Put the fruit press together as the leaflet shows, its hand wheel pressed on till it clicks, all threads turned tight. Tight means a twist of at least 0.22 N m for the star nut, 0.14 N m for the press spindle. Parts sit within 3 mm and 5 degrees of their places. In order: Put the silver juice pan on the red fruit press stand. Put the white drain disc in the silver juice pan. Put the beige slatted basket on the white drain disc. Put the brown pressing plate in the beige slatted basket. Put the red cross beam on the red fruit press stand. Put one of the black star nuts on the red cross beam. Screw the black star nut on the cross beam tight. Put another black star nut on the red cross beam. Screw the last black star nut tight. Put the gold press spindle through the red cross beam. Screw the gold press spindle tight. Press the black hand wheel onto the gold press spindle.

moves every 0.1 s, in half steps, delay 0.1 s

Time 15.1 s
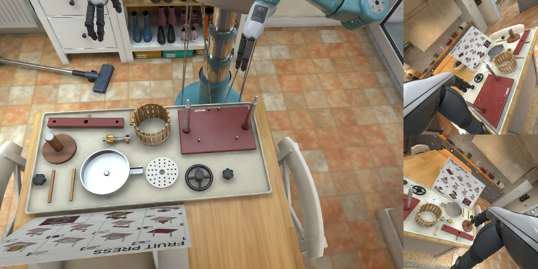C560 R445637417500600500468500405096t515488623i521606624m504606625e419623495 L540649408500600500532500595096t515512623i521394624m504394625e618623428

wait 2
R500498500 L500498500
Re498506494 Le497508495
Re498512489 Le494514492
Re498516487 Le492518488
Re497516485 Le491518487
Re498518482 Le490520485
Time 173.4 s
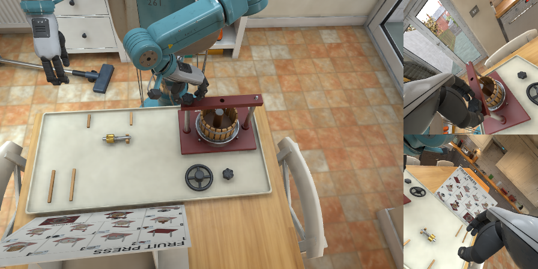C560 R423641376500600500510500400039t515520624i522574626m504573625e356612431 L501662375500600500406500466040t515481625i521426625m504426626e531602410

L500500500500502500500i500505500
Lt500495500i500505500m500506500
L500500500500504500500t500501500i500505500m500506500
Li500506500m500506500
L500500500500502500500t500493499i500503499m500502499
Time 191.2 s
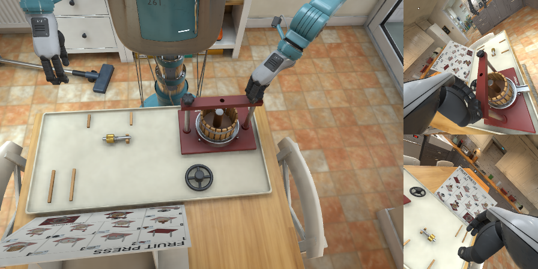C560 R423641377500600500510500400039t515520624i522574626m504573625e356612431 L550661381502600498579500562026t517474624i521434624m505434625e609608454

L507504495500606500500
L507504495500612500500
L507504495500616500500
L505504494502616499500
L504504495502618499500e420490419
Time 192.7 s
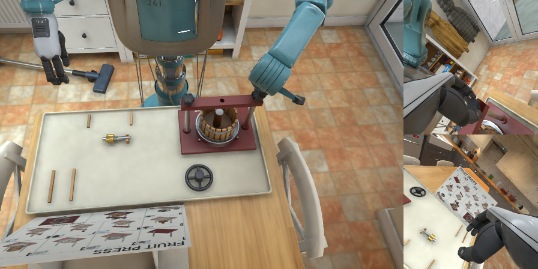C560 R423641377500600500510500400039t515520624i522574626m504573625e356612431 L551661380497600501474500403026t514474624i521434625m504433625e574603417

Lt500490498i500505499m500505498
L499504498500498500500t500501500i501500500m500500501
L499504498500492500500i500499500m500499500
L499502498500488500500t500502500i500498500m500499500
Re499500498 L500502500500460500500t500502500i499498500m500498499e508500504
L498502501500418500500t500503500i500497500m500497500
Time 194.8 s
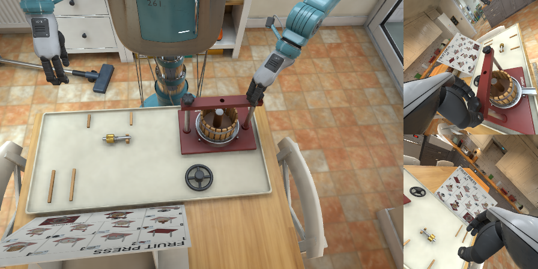C560 R423641377500600500510500400039t515520624i522574626m504573625e356613431 L550661381502600499557500582039t515480624i521427625m504426625e607598456

L499500496498410501500e492528467
L499500496498400501500e477520445
L499498496500390500500
L501498497500384500500
L501500497499380498500e424468409
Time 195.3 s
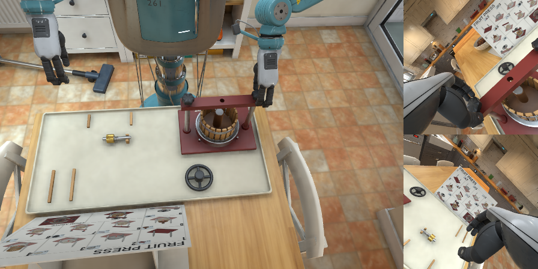C560 R423641377500600500510500400039t515520624i522574626m504573625e356613431 L550661380502600501478499598039t515480624i521427625m504426625e604602446

L501500497501378497500e413470412
L502500499501378497500e411474423
L502500499502380499500e409466438
L503500501502380499500e412460453
L503498501502384499500e425472464
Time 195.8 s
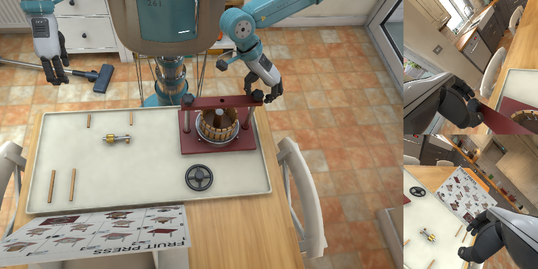C560 R423641376500600500510500400039t515520624i522574626m504573625e356613431 L550662380500600502404500527039t515480624i521427625m504426625e583595426

L500498500502422499500
L500498500500468500500
hold
hold
hold
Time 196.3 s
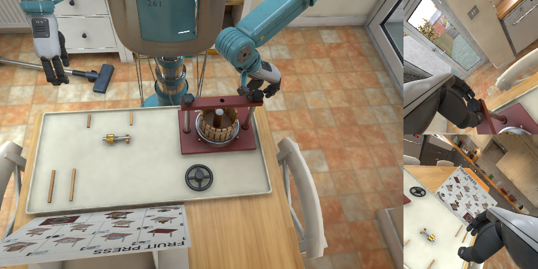C560 R423641377500600500510500400039t515520624i522574626m504573625e356613431 L551661380499600502404500470039t515480624i521427625m504426625e573592421

Lt500495500i500505500m500505500
L500500500500502500500
L500500500500504500500i500505500m500505500
Lt500501500i500505500m500505500
L500500500500502500500i500505500m500505500
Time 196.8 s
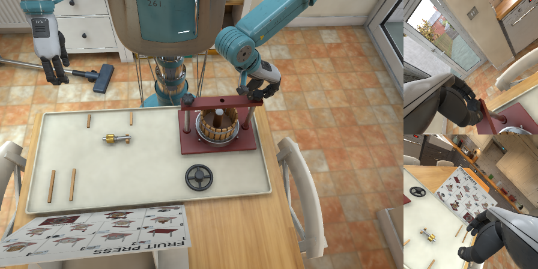C560 R423641377500600500510500400039t515520624i522574626m504573625e356613431 L550661380499600502404500472031t515477624i521431625m504431625e573592421

L500500500500502500500i500502500m500501500
Lt500491499i500505499m500503499
L498500501500504500500t501482496i500510497m500505498
L500500500500508500500t502476493i499514495m501508497
L500500500500518500500i499514495
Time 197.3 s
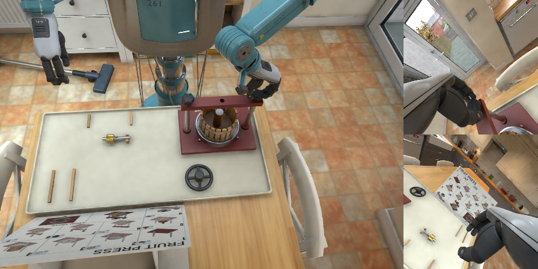C560 R423641376500600500510500400039t515520624i522574626m504573625e356613431 L550661380499600502403500474027t516476624i521434625m504433626e574591421

L500500500500556500500t501477493i499516495m501510496
L500500500500596500500e540482533
L498500501500616500500
L499500503500618500500i499515495m500509497e569490559
L499502503500618500500
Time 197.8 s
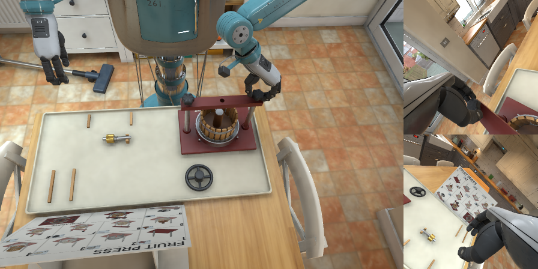C560 R423641377500600500510500400039t515520624i522574626m504573625e356613431 L550661380501600502406500533026t516475624i521435625m504434625e581589427

L499502503500620500500
L501502504500620500500
L503502505500618500500
L505502504500608500500
L505502504500598500500
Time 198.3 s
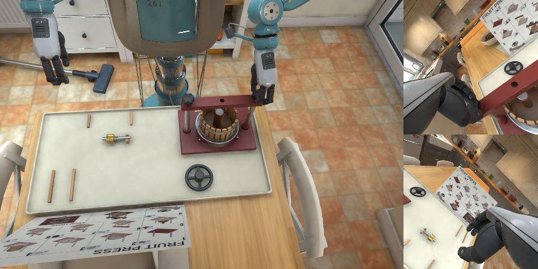C560 R423641376500600500510500400039t515520624i522574626m504573625e356613431 L549661380503600500484500599025t517475624i520435625m504434625e602595447

L507502503501592502500t498477493
L507502500501586502500
L507502500501580502500e512536507
L507502500500580500500e508554490
L509502499500586500500
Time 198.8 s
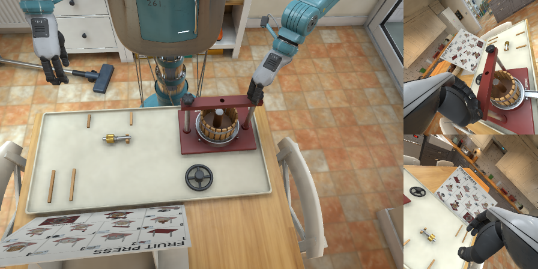C560 R423641377500600500510500400039t515520624i522574626m504573625e356613431 L549661381502600498561500579025t517475624i521435625m504434625e609604455

L509502499501590502500e488534462
L508502497501600502500
L509502496503612501500t497478494
L508502494502618499500
L505502494500620500500e431500409
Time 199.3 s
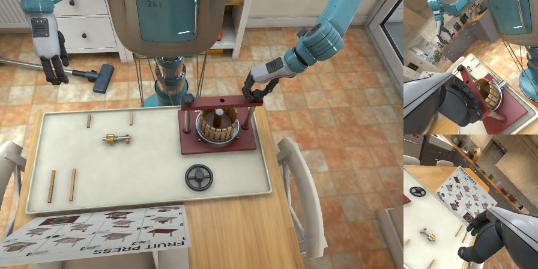C560 R423641377500600500510500400039t515520624i522574626m504573625e356613431 L550661381500600497600500504025t517474624i521434625m504433626e604612444

L505502494500620500500e422498410
L504502492502620499500e415496418
L502502492502620499500e415494429
L500502493502620499500e418470444
L500502493501620497500e427456460
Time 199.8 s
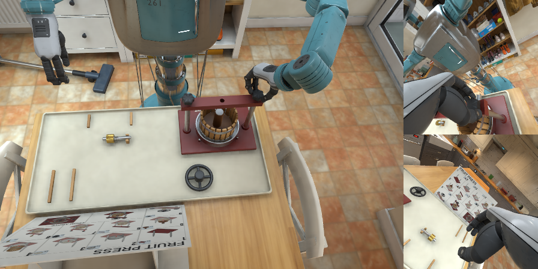C560 R423641377500600500510500400039t515520624i522574626m504573625e356612431 L551661381497600498551500414026t516473624i521434625m504433626e586612423

L498500494501616497500e440452473
L498500494502580499500
Re499502498 L498502497502536499500e482484495
hold
hold
